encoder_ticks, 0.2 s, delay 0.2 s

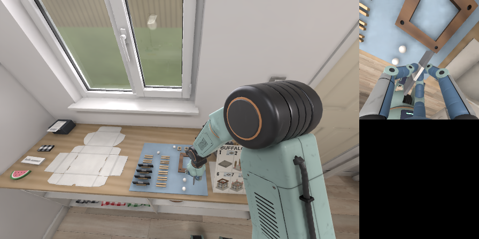R joints -22 30 127 -11 16 120, 339 148 88, 1 0 -100, 4 -100 0, 0, tips 0 -10 144, 3 6 145, -6 5 144. Torso joints 284. Base. Camera 54 215 790, 73 5 -69, 6 -100 0
1795,2384,3493,1928,2234,3414,0,0,-10,144,3,6,145,-6,5,144,284,0,0,2048

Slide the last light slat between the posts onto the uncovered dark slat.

1808,2436,3518,1870,2160,3479,48,0,24,118,-33,-20,99,31,-17,103,284,0,0,2048
